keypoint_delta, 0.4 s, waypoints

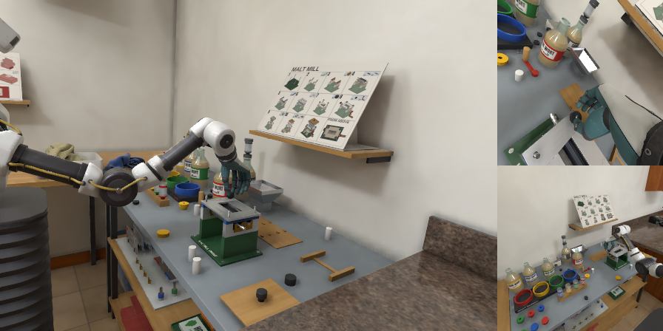R -35 314 995, 1 100 0, 48 -1 88, 22, tips 13 35 122, 21 73 126, 4 73 126, -12 73 122, -28 74 109. Base. Camera 471, 2 22 98, 100 -8 0

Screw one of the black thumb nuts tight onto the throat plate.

R502507499492501489505501513t502485503i500500500m500500500r500500500l500500500 B500500500
